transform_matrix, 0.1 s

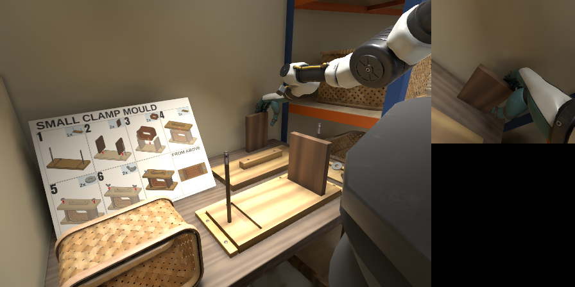R 615 -567 134, 31 -4 -95, 94 -12 31, 62, tips 15 8 125, 21 85 125, 4 85 125, -12 86 122, -27 87 109. Base. Camera 120 212 379, 67 -65 -36, -71 -70 -6
matrix: 0.124 0.943 0.307 0.615 0.992 -0.118 -0.038 -0.567 0.001 0.310 -0.951 0.134; gripper: 0.062; thumb: 0.015 0.008 0.125; index: 0.021 0.085 0.125; middle: 0.004 0.085 0.125; ring: -0.012 0.086 0.122; little: -0.027 0.087 0.109
base: 0.000 0.000 0.000

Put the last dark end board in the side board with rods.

matrix: 0.124 0.943 0.308 0.615 0.992 -0.118 -0.038 -0.567 0.001 0.310 -0.951 0.134; gripper: 0.039; thumb: 0.017 0.026 0.125; index: 0.022 0.075 0.126; middle: 0.003 0.077 0.127; ring: -0.013 0.073 0.122; little: -0.027 0.088 0.109
